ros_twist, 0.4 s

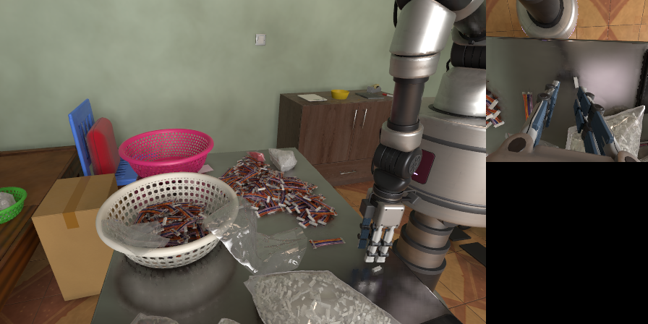R 315 126 807, 0 0 -100, 20 98 0, 37. Camera 750 591 1311, -18 -88 -43, -98 19 1

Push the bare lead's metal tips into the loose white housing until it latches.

twist: {linear: {x: 0.029, y: -0.042, z: 0.024}, angular: {x: 0.01, y: -0.01, z: -1.26}}
gripper: {position: 0.040}
